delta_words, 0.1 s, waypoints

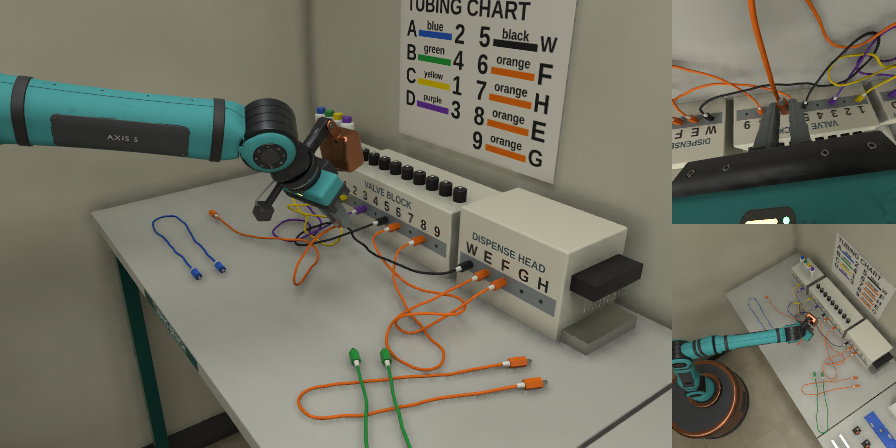R -7 413 926, 44 79 43, -70 0 72, 13. Camera 1384, -1 42 91, 100 3 0

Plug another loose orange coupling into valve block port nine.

R right 110 down 40 near 20 cw 10 close 13
